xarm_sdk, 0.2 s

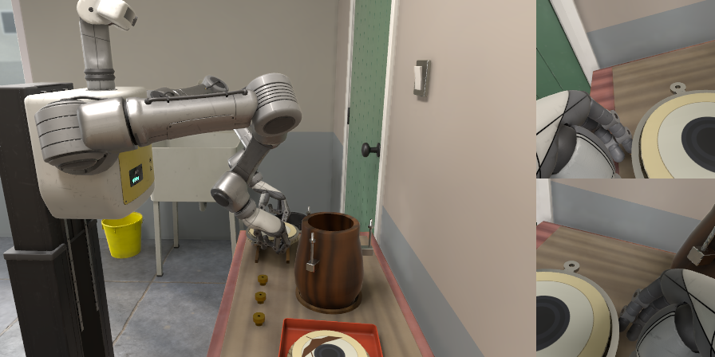R 443 144 69, 2 34 -94, 97 -22 -6, 29, tips 15 29 134, 25 75 135, 7 74 135, -11 44 68. L 445 328 68, 2 -33 -94, -98 -20 5, 32, tips 15 -27 134, 26 -75 135, 7 -75 135, -11 -44 71. Base. Camera 481 -928 595, -4 96 -28, 100 4 -1
right.set_servo_cartesian([443.3, 144.3, 68.9, -176.5, -19.4, 76.2])
right.set_gripper_position(241)
right.move_thumb(15.0, 28.6, 134.1)
right.move_index(25.4, 74.6, 135.5)
right.move_middle(6.6, 73.9, 135.1)
right.move_ring(-10.8, 43.9, 67.6)
left.set_servo_cartesian([445.5, 327.8, 67.9, 176.7, -19.3, -77.4])
left.set_gripper_position(261)
left.move_thumb(14.7, -26.7, 134.0)
left.move_index(25.8, -74.7, 135.5)
left.move_middle(6.6, -74.8, 135.3)
left.move_ring(-10.8, -43.7, 71.0)
base.move(0.0, 0.0, 0.0)

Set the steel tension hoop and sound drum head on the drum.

right.set_servo_cartesian([443.0, 146.6, 73.5, -176.5, -19.5, 76.1])
right.set_gripper_position(230)
right.move_thumb(14.9, 29.4, 134.0)
right.move_index(25.4, 73.0, 135.2)
right.move_middle(6.6, 73.8, 135.6)
right.move_ring(-10.8, 44.6, 67.0)
left.set_servo_cartesian([445.5, 325.1, 72.2, 176.6, -19.5, -77.3])
left.set_gripper_position(266)
left.move_thumb(14.7, -26.1, 134.1)
left.move_index(26.1, -74.3, 135.5)
left.move_middle(6.4, -74.7, 135.2)
left.move_ring(-10.8, -43.7, 71.1)
